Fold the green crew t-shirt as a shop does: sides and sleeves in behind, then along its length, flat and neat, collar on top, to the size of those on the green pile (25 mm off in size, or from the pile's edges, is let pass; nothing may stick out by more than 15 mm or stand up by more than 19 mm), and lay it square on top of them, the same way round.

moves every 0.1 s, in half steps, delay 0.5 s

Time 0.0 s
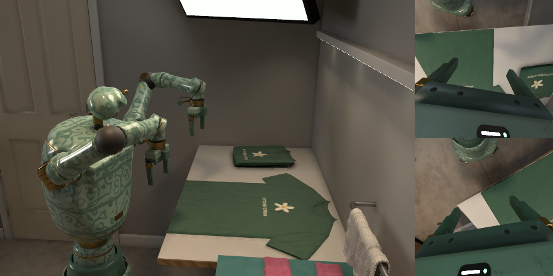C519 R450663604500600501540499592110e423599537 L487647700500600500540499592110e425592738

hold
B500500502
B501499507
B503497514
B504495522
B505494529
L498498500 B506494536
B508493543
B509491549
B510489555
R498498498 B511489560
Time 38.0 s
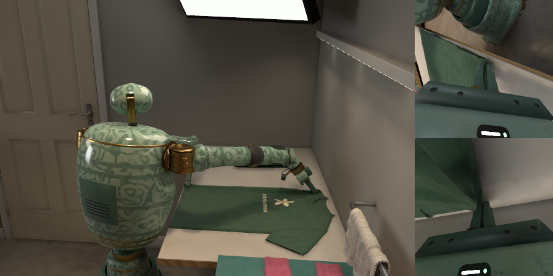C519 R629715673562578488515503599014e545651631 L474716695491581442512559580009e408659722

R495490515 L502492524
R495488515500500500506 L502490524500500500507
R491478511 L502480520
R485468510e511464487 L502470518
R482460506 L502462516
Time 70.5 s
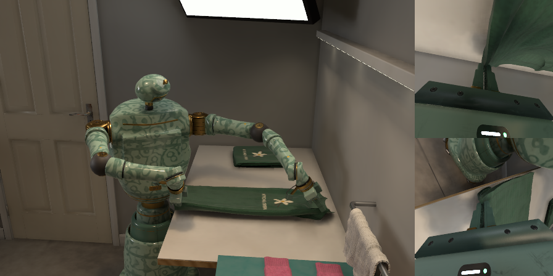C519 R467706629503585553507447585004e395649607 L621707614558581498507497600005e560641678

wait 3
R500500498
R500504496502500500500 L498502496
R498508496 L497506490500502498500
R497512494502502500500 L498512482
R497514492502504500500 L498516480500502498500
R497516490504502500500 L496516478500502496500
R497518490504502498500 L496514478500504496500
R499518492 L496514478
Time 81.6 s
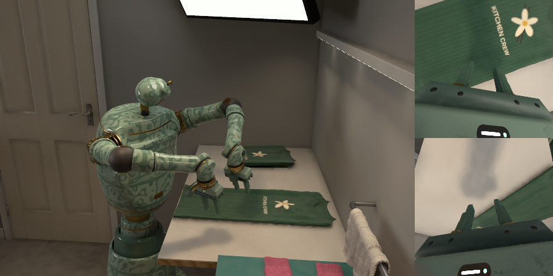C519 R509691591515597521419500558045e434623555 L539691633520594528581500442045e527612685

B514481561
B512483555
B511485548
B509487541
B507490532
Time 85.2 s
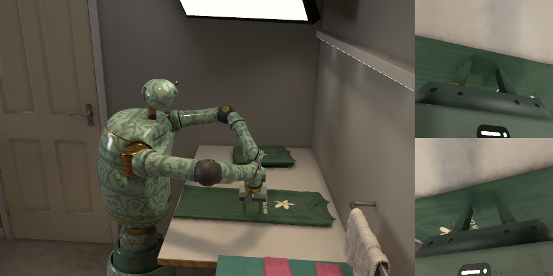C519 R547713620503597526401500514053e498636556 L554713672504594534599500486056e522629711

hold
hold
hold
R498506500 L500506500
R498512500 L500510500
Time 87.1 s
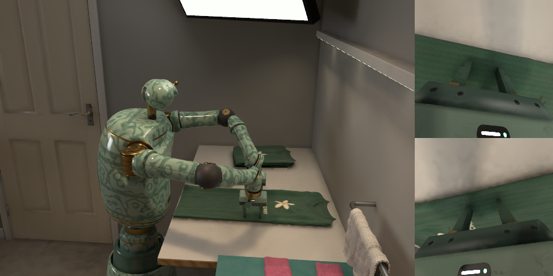C519 R547718620504597526401500514053e499639556 L554718672504594534599500486055e523633710

hold
L500506500500500500500
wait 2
R500506500500500500496 L498506500500500500494
R500506500500500500490 L500506500500500500490
hold
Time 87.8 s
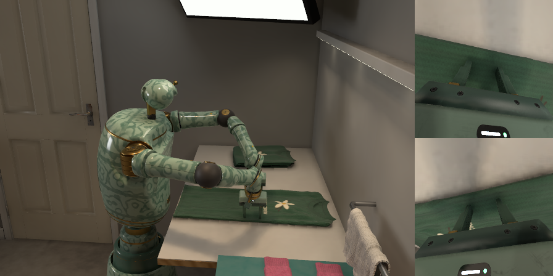C519 R547718620504597526401500514053e499639557 L554718672505594534599500486055e523633710

R498506500500500502496 L500506502500500500495
hold
hold
R498506500500500500495 L498506502498500500495
hold
L500506502
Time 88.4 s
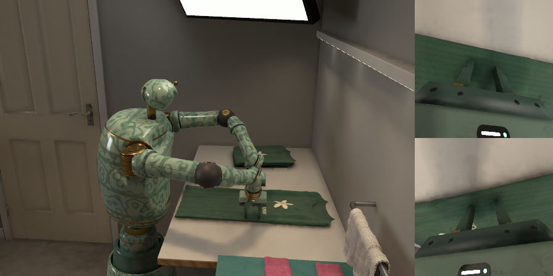C519 R547718620504597526401501514040e499639557 L554718672505594534599500486041e523633710

R500506500500500502496 L500506502500500502495
hold
hold
hold
R498506500500500500495 L498506502500498500495
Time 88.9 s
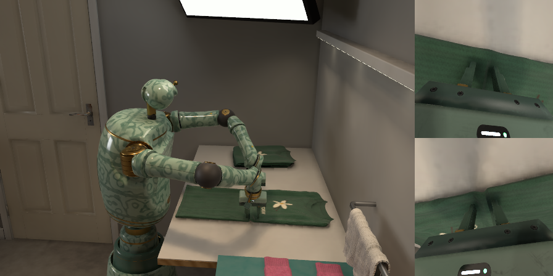C519 R547718620504597526401500514036e499639557 L554718672505594534599500486036e523633710

hold
L500506502500500500500
hold
R500506500500500500495 L498506502500500500495
hold
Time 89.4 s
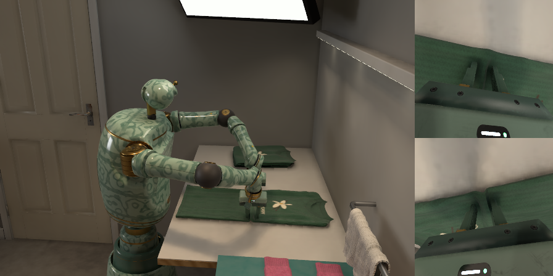C519 R547718620504597526401500514028e499639557 L554718672505594534599500486028e523633710

hold
hold
R498506500500500502494 L500506500500500502495
hold
hold
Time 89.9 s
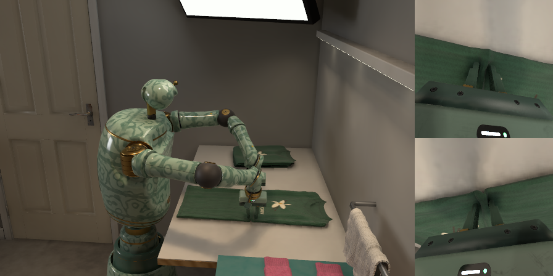C519 R547718620504596526401500514023e499639557 L554718672505594534599499486024e523633710

hold
R500506498498500500495 L498506502500500500494
hold
hold
R498506500
R498506500500500500493 L498506500500500500493
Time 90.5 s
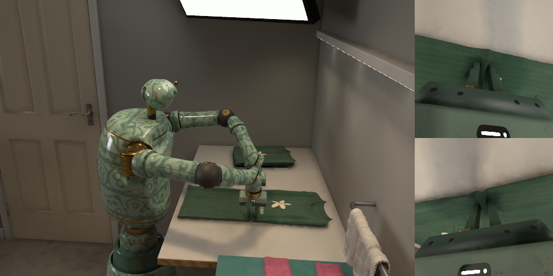C519 R547718620504596526401500514018e499639557 L554718672505594534599500486020e523633710

R498506498500500500493 L498506500500500500493
R500506498500502500495 L498506500500500502495
R500506498500502502495 L498506500500500502495
hold
hold
R500506500500500500500
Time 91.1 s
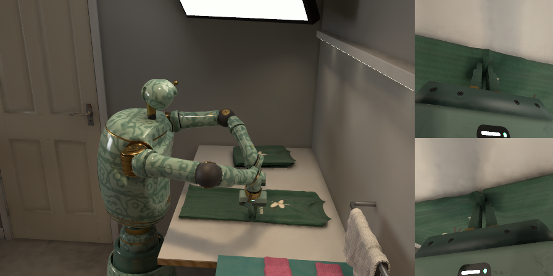C519 R547718620504597525401500514009e499639557 L554718672506594534599499486010e523633710

hold
hold
hold
hold
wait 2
R502496498500500498500 L500496502500500498500
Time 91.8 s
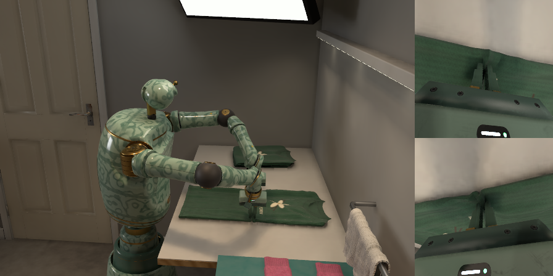C519 R547718620504597526401500514007e499639557 L554718672505594534599500486008e523633710

R506484495500500496500 L504484500500500496500
R512470495499500492500 L512472499497500492500
R518462496497500488500 L518464498497500490500
R524462496496500484500 L524462498499500486500
R528466495498500484500 L528464495498500484500
R532466495498500484500 L530464495498500484500
R532466495498500484500 L530466495498500484500
R530466497496500484500 L530466497496500484500
R530466495496500484500 L530466497496500484500
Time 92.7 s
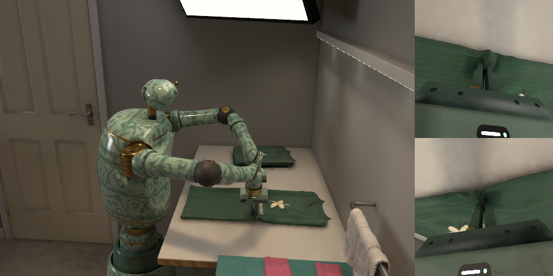C519 R549712619509596525401505514007e498636555 L556713672510594533599494486007e522629711

R530466495498500484500e498480502 L530466497498500484500e496478496
R530466495498500484500 L532466495498500484500
R530466495498500484500 L530466495498500484500
R532464497498500484500 L530464495498500484500
R530466495496500484500 L530466495498502484500
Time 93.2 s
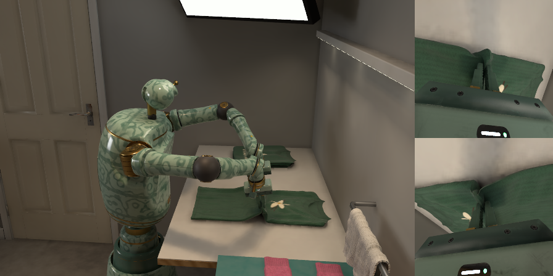C519 R557703618523595523403520514007e497631555 L564703670523592531597480486007e521624712

R530466495496500484500 L530466495496502484500
R530466497498500484500 L530466497496500484500
R530464497498500484500 L530464497498500484500
R530464495498500484500 L530464495498500484500
R530466495498500484500 L530466495498500484500
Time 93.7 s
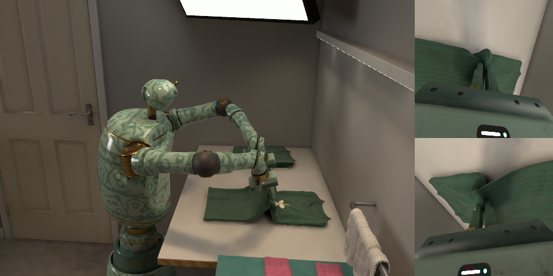C519 R566693617537590521407535513007e497626555 L573693669537588530593465487007e520619711

R524474496499500486500 L524472496499500486500
R516480498497500490500 L516480496499500490500
R508488499 L508488499
R502494500500502498500
hold
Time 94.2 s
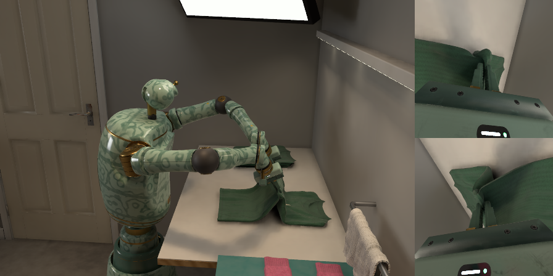C519 R575684616549585519413548512007e496624556 L581685668549582528587452488007e519616711

hold
hold
hold
hold
hold
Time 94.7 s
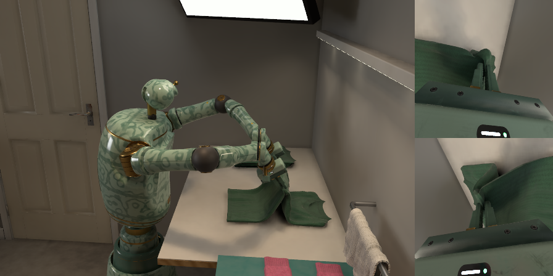C519 R578681615554582518416553512007e496624556 L585681668554580527584447488007e519615711

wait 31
R506490499499500494500 L506490497497500494500
R516480498499500490500 L514480497497500490500
R522472498499500486500 L522472496499500486500
R528466497496500482500e496486502 L528466495498500482500
R530464495496500480500 L528464495498500480500
R530462495498500480500 L528462497496500480500
R528464495498500480500 L530464497496502480500
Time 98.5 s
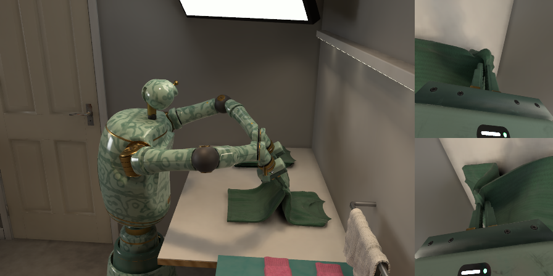C519 R579679615557580518418556512007e496623556 L586679667556578526582444489007e519615711

R530464495498500480500 L530464497498502480500
R530464497496500480500 L528464495498500480500
R530464497496500480500 L528462495496500480500e495488490
R528462495498500480500 L530462495496500480500e497492490
R528462495498500480500 L530464495498500480500e499498490
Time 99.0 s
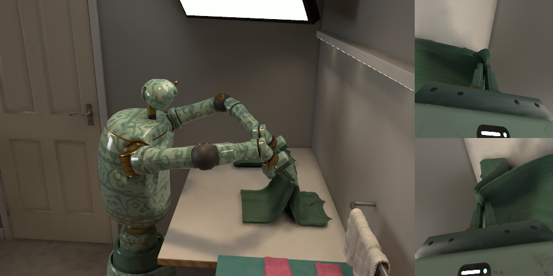C519 R587670614569570516428569511006e496621557 L594671666569568525572431490007e518613711

R528460495498500480500 L528460495498500480500
R526464495498500482500 L524462496498500482500
R526462497498500480500 L526460495496500482500
R526460497496500480500 L526460495496502480500
R524460498496500480500 L524460496498502480500
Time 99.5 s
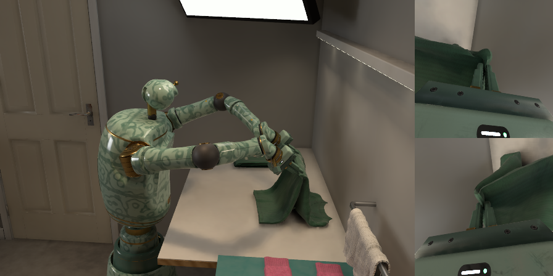C519 R595661613581557515441581508006e497621558 L602661665580556523559419492007e517612708

R524460498498500480500 L524460498498500480500
R526462495498500482500 L524460496496500480500
R526460495498500482500 L524460496496500482500e506512495
R520456496496500482500 L518460496498500482500e506514499
R512456499496500482500e500494504 L512458499498500484500e498502500
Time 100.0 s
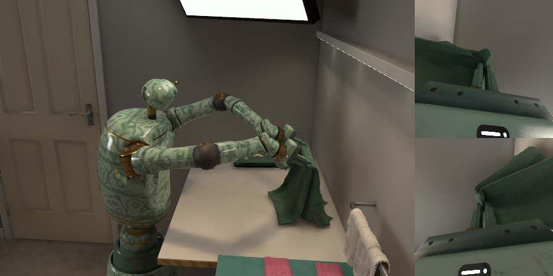C519 R603651612589543513456589506006e498622559 L610651664588542522544411494006e517612707

R504452500498500484500 L506452499498500484500
R500450500499500486500 L500450500499500486500
R498452500499500488500 L498454500497502488500
R498452500499500488500 L498452500497502488500
R498452500499500488500 L498452500499500488500
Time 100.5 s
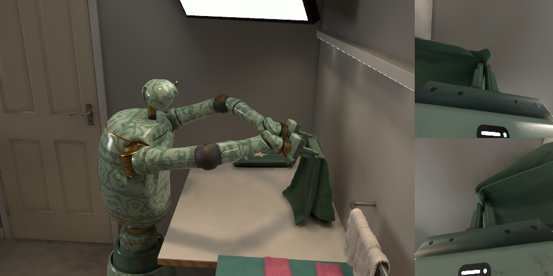C519 R609641611595529512470595504006e498622561 L615641663593528522530405496006e518613705

R498452500499500488500 L498452500499500488500
R498460500499500490500 L498460500499500490500
R498472500499500492500 L498472500499500492500
R500484500 L498484500
hold
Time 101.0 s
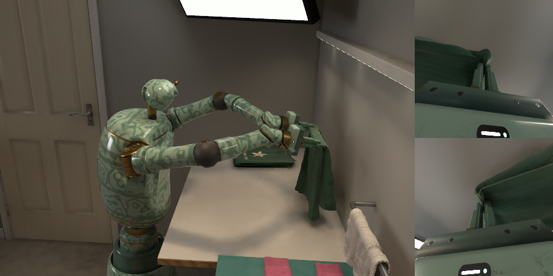C519 R609629611597519512481598503006e498620560 L616629663596518521519402497006e516610706

R498498500
hold
hold
hold
hold
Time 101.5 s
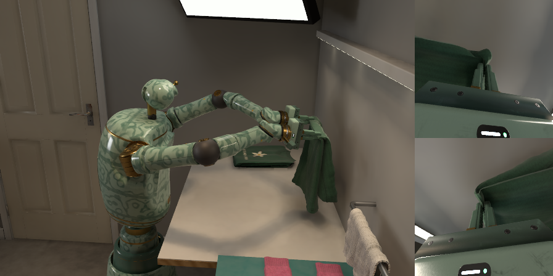C519 R609622611598514512486599502006e497619560 L616622663597513521514401498006e516608707

hold
hold
hold
hold
hold
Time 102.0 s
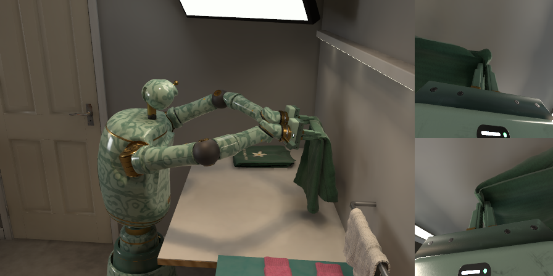C519 R609623611598514512486599502006e497619560 L616623663597513521514401498006e516608706

hold
hold
hold
Le495490492
Le488476481
Le482470480
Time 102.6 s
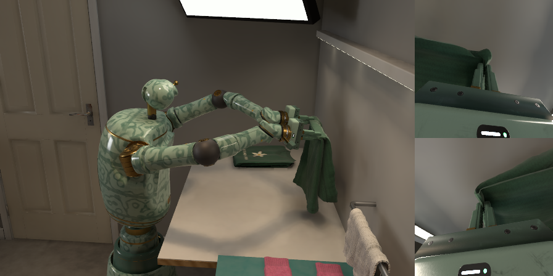C519 R609623611598514512486599502006e497619560 L616623663597513521514401498006e516608706

Le479468474
Le477468468
Le477472468
L498496502e483480472
L498496502
hold
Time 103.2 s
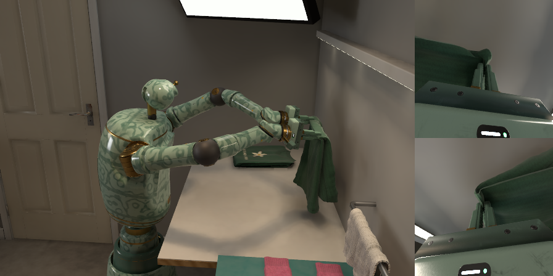C519 R609623611598514512486599502006e497619560 L616623663597513520514401498006e512603702

hold
hold
hold
hold
hold
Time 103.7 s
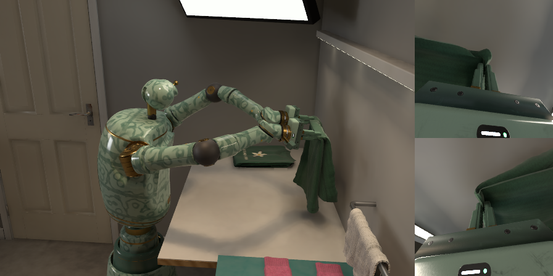C519 R609623611598514512486599502006e497619560 L616623663597513520514401498006e509598697

B501504502
B502513507
B503525513
B505536518
B507546523
B508554527
B508560530
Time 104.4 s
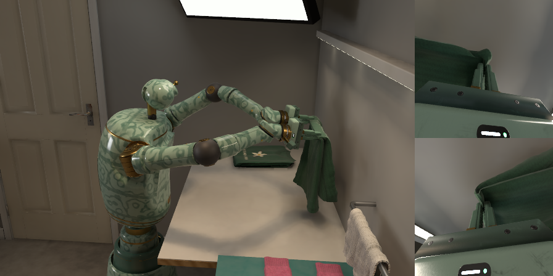C519 R610623613598513513486599502006e499619563 L616622666597513521514401498006e509598700

B508565532
B508567534
B508565533
B508562531
B507556528
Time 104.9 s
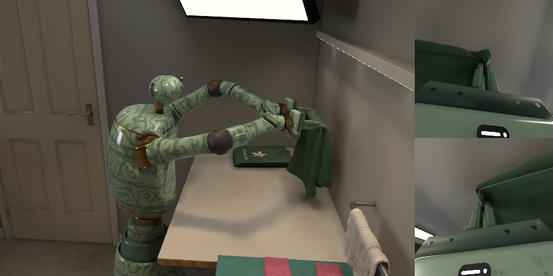C519 R619623656597514522486599501006e513619595 L621623709595513530514401499006e511598733

B507550525
B506540521
B504530515
B502518509
hold
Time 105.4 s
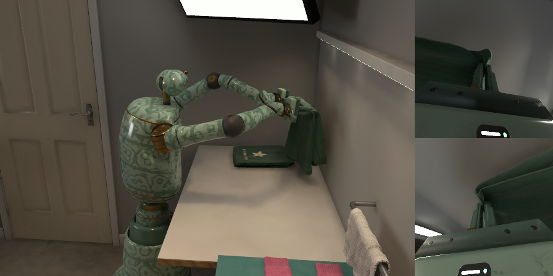C519 R625623714593514533486599499006e526619640 L620623766590513541514401501006e509598777

hold
hold
hold
hold
hold
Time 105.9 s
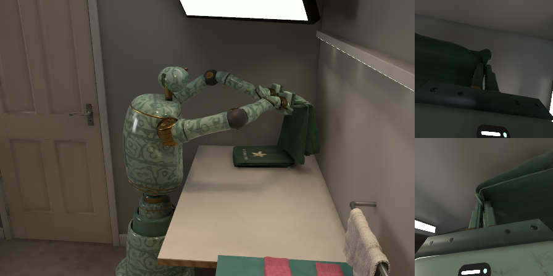C519 R625623738592514537486599498006e531619659 L618623790588513545514401502006e506598795

hold
hold
hold
hold
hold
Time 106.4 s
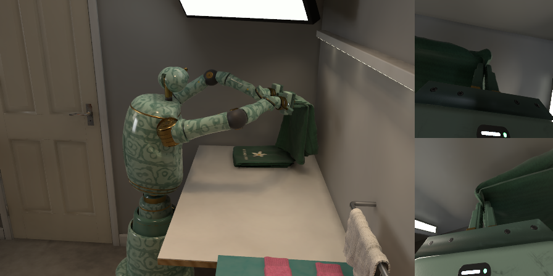C519 R625623737592514537486599498006e531619659 L618623789588513545514401502006e506598794

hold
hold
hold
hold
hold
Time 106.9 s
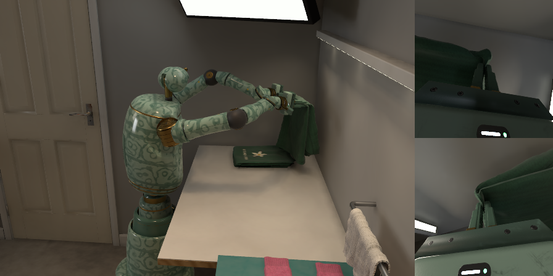C519 R625623736592514537486599499006e531619659 L618623789588513545514401502006e506598794

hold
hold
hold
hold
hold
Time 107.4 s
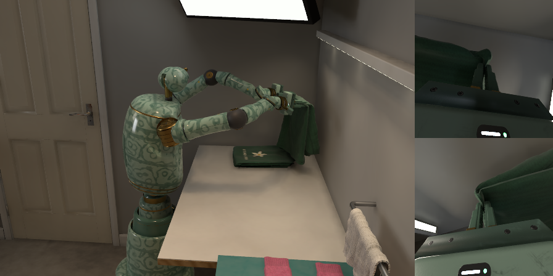C519 R625623736592514537486599499006e531619659 L618623789588513545514401502006e506598794

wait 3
R503498506 L505498506
R505498514500502498500 L511498513500502498500e508514517
R510498519500506498500 L518500518500506498500e511520529
R512498523500506498500 L522498524500506498500e513526533
R513496525500506498500 L524498524500506498500e513528529
R512496523502506496500 L524496524500506496500e515530527
R512498523502506496500 L524498524500506496500e512530523
R514498525500506498500 L524498524502506498500e512532521
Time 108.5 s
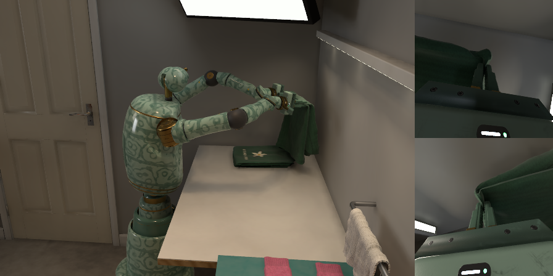C519 R626623738592513536486599498006e531619661 L620623790589513544514401502006e507600796

R514498525500506498500 L524498524502506498500e514534519
R512496523500504496500 L524496524500506496500e512532515
R510498523500504496500 L522496524500506496500
R512498523500506498500 L524498522500506498500e509532505
R514496523500506498500 L524498522500506498500e510534503
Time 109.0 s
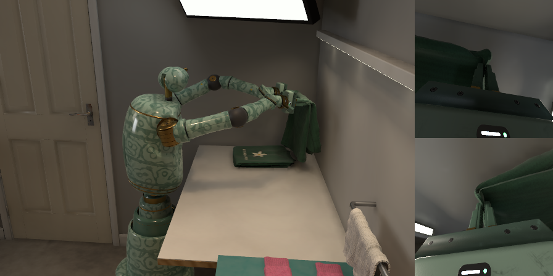C519 R631623745595511531488599500006e533621673 L628623798591511539512401501006e511609804

R513498525500506498500 L522498524500506496500
R514502523502506496500 L522500522
R514506521501504494500 L522504520502504496500
R516514519499502494500 L522514516499502494500
R518520516499500494500 L519520514499500492500
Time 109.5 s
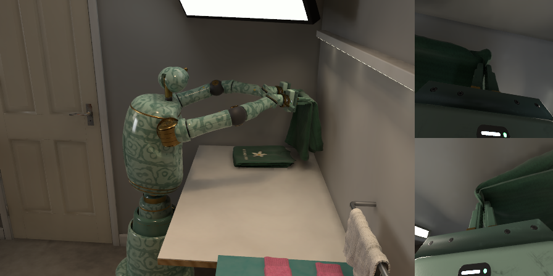C519 R635622752596510526490600500006e532622685 L635622804594510534510401500006e514617806

R511526509499500494500 L511526507
R504532502 L504530502502500496500
R500532500 L500532500
R498532500500500498500 L500534500500500498500
R498526500 L500526500500500498500
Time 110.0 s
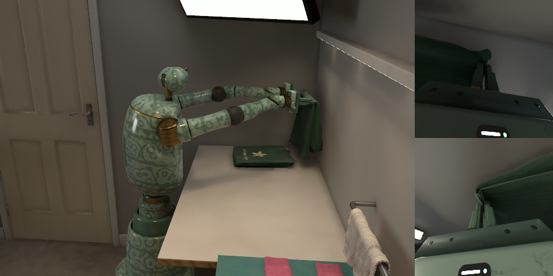C519 R640626757597506524494600500006e530628699 L641626810595506532506400500006e517627800

R500518498500500498500 L498518498
R498508498 L498508498500500498500
hold
R498498500
hold
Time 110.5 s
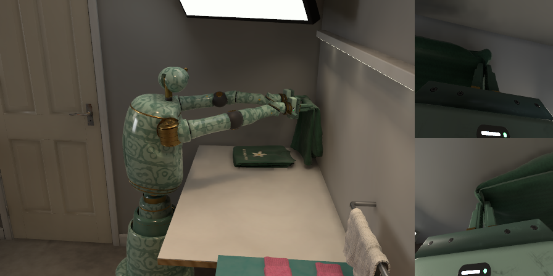C519 R641634758597504523496600500006e531633699 L642634810595504532504400500006e518632799

hold
hold
hold
hold
R496496500 L496496500
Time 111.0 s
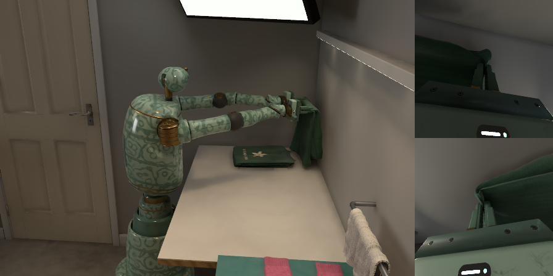C519 R641636757597504523496600500006e531634699 L642636810595503532503400500006e518633799

hold
R498496498
hold
hold
hold
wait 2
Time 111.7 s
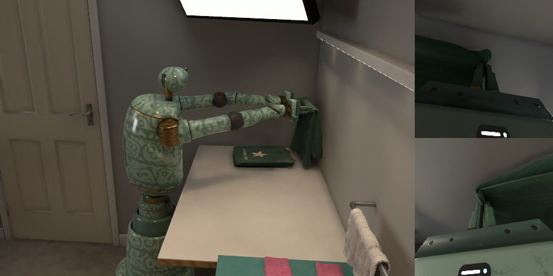C519 R640636758597504523496600500006e531634699 L642635810595503532503400500006e518632800

hold
R490498501 L490498501500500500500
R480498502 L480498502500500502500
R470496503500500502500 L472496505
R464494504 L466498505500500502500e484476560
R464496504500500504500e505482469 L464498506500500504500
R466498503 L464498504498500504500
R466500503500500504500 L464498504498500504500
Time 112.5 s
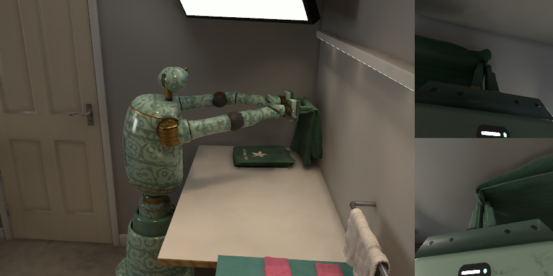C519 R639636758597504523496600500006e532633696 L641636810595503532504400500006e517629805

R464504502501500506500 L464504504501500506500
R464504502501500506500 L466504503501500506500
R466504501500500504500 L466506501500500504500
R474504501500500504500 L472504501500500504500
R480504500 L480502502
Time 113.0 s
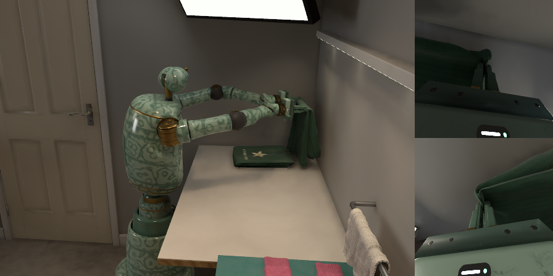C519 R631636759597507523493600500006e533630688 L632636811595507532507400500006e512623819

R490500499 L490500501500500502500
hold
R498498500
R498498500500500500500 L498498500
hold
